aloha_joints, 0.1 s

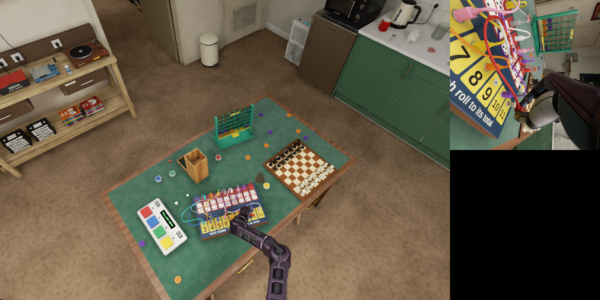R joints 34 62 -53 69 16 -72 51, 418 -594 116, -42 -49 -76, 74 -67 2, 2, tips 13 29 104, 13 48 105, 5 38 53, -9 34 48, -18 34 44. Torso joints 732. Base. Camera 188 -88 1472, 37 -45 -81, -77 -63 0
[0.585, 1.090, -0.926, 1.200, 0.278, -1.256, 0.898, 0.02, 0.013, 0.029, 0.104, 0.013, 0.048, 0.105, 0.005, 0.038, 0.053, -0.009, 0.034, 0.048, -0.018, 0.034, 0.044, 0.732, 0.000, 0.000, 0.000]

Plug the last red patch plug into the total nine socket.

[0.629, 1.181, -0.866, 1.296, 0.403, -1.269, 0.923, 0.00, 0.014, 0.042, 0.100, 0.015, 0.036, 0.100, 0.005, 0.038, 0.053, -0.009, 0.035, 0.048, -0.018, 0.034, 0.043, 0.733, 0.000, 0.000, 0.000]
